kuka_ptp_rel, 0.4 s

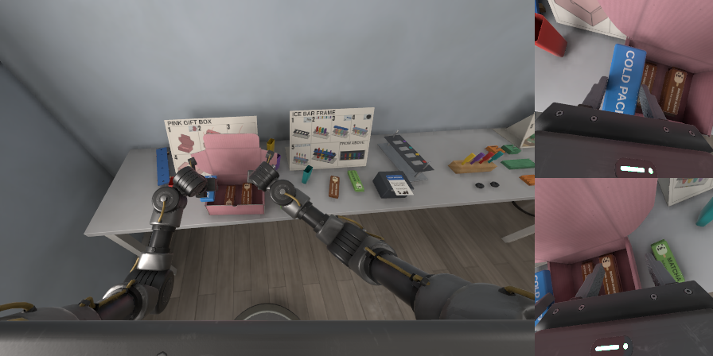R joints 36 -2 -51 81 4 -78 51, 634 23 1007, 62 6 -78, -1 -100 -9, 72. L joints 18 7 -4 99 -36 -84 44, 601 246 985, 52 4 -85, 7 -100 0, 56. Torso joints 928. Base. Head 0 50. Camera 128 0 1619, 64 0 -77, 0 -100 0

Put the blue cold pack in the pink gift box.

R: PTP_REL {A1 -0.54, A2 11.58, A3 -1.43, A4 7.87, A5 2.02, A6 2.75, A7 2.53}
L: PTP_REL {A1 3.42, A2 0.31, A3 -9.98, A4 -3.41, A5 4.38, A6 0.66, A7 3.77}
L: GRIP(50.7)
